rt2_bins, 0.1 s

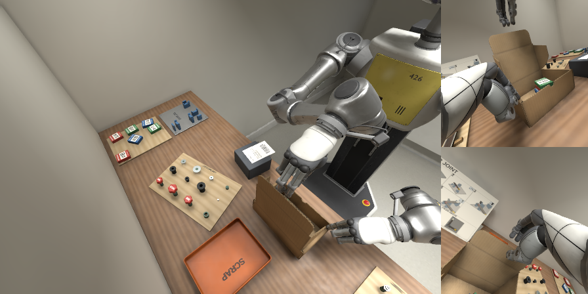R 740 53 302, 33 -1 -94, 94 0 33, 30, tips 15 27 135, 26 73 135, 7 74 135, -11 43 72. L 636 164 86, 32 -51 -80, -81 29 -51, 0, tips 23 -48 87, 19 -50 134, 7 -47 81, -11 -44 72. Base. Camera 1000 174 748, -34 -56 -75, -80 59 -8

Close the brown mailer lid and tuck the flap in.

0 131 128 129 128 128 128 182 128 128 128 128 128 128 128 128 128 128 128 128 128 128 128 128 128 128 255 128 128 128 128 128 128 128 128 128 128 128 128 128 128 128
